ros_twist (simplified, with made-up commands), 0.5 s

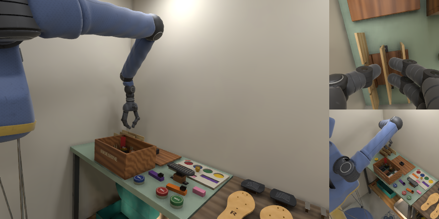R 832 110 147, 10 -1 -100, -95 30 -10, 12, tips 0 -17 176, 15 17 178, -15 17 178. Base. Camera -38 -796 421, 81 57 -11, 58 -81 7

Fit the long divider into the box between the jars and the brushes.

twist: {linear: {x: 0.118, y: 0.093, z: -0.053}, angular: {x: -0.05, y: -0.02, z: 0.40}}
gripper: {position: 0.013}
thumb: {thumb_x: 0.000, thumb_y: -0.001, thumb_z: -0.002}
index: {index_x: 0.000, index_y: -0.002, index_z: -0.002}
middle: {middle_x: 0.000, middle_y: -0.002, middle_z: -0.002}
cmd_vel: {linear: {x: 0.000, y: 0.000}, angular: {z: 0.000}}
